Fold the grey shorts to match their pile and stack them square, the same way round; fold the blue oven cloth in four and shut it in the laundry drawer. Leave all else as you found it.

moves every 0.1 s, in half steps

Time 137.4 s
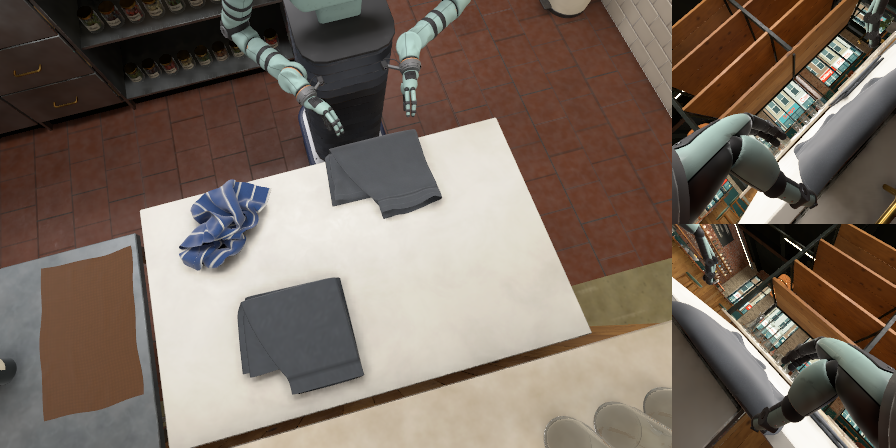C573 R490760404542569441541427445070t513498605i518581605m503581605e411747496 L547760420502569427498573569071t513503605i518418606m503419605e597739521

R496522509484514490500 L501522511482502499500
R496522507486512490500 L498520506482502499500
R499524498486510490500 L499522498484502500500
R504528486487510493500 L504528486485500500500
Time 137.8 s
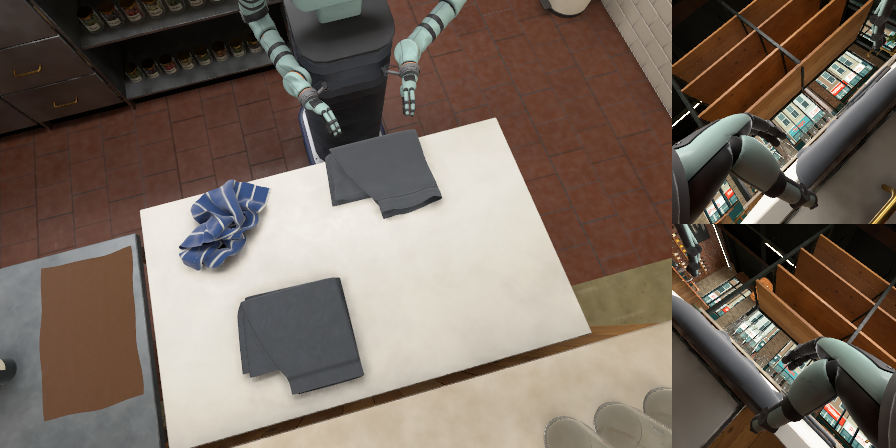C573 R489765405542558430530419451072t513497605i518582605m503582605e426747508 L547765421501558419499581558072t513503605i518418606m503419605e595740523

R504522486493506496500 L504522485490500499500
R502508492497502497500 L502508492
hold
hold
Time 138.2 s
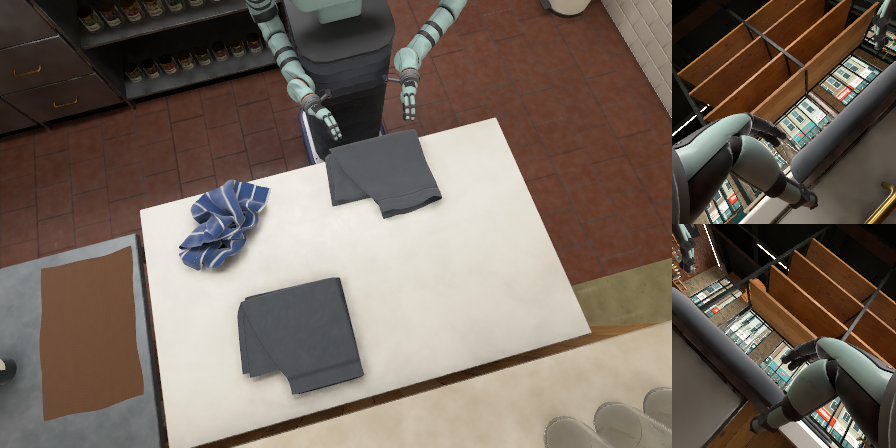C573 R490768403541554427527416453072t513497605i518582605m503582605e432748508 L547768419501554416499584554072t513503605i518418606m503419605e594742521

R500498500 L498498499
R503502495 L498500491
R506504487 L500504484
R510504480 L500506477
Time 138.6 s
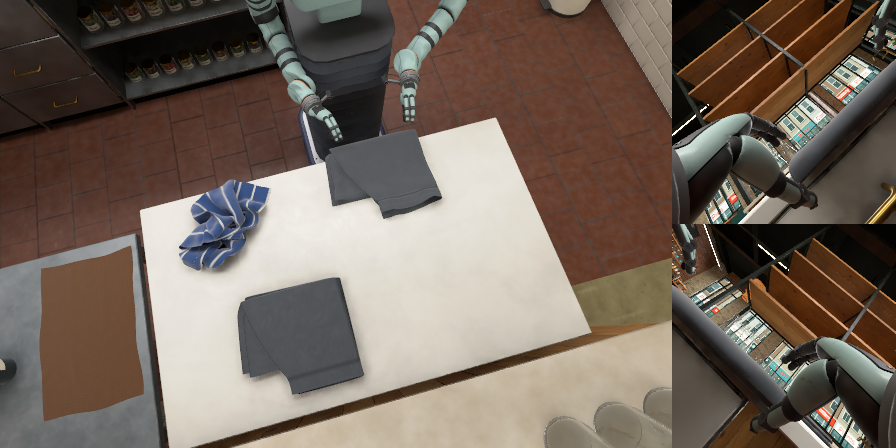C573 R490769402541554427527416453072t513497605i518582605m503582605e433748507 L547769418501554416499584554072t513503605i518418606m503419605e593742520

R510506478 L499504473
R512502476 L499502473
R513500474 L499500471
R511498474 L501498471
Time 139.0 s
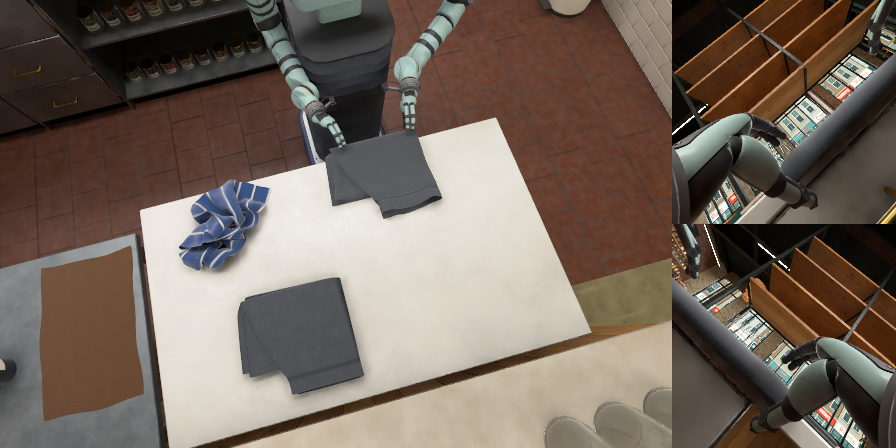C573 R493770397541554427527416453072t513497605i518582605m503582605e435750502 L547770412501554416499584554072t513503605i518418606m503419605e592744515

R511498476 L501498473
R510498480 L500498477
R508498486 L500496484
R504496493 L498496491
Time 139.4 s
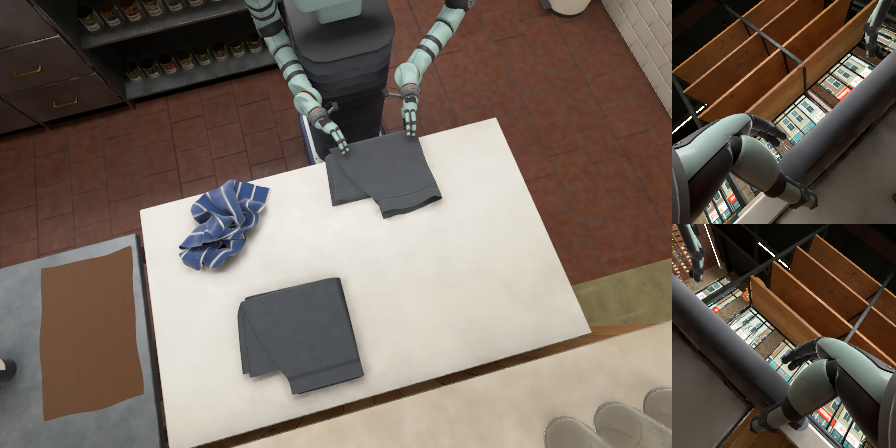C573 R496770392541554427527416453072t513497605i518582605m503582605e437752497 L548770406501555416499584555072t513503605i518418606m503419605e591745511

L499496498
hold
hold
R500498500t500502500i500498500m500497500 L499498502498500499500t500499500i500502500m500503500
